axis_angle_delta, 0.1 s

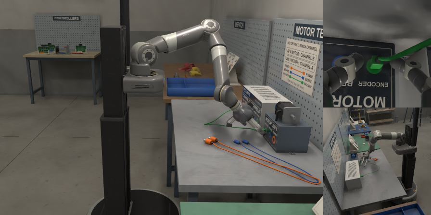R 662 -100 56, 71 9 -69, -13 99 -1, 40, tips 0 -33 176, 30 124 157, 0 30 178, -30 125 157. Base. Camera 207 -1587 625, -3 95 -30, 100 4 1

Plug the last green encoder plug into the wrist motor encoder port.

position: 0.0 0.1 -0.1; gripper: 3.5; thumb: 0.0 0.5 0.0; index: 0.0 0.0 0.0; middle: 0.0 -0.3 0.1; ring: 0.0 0.0 0.0
base: 0.0 0.0 0.0
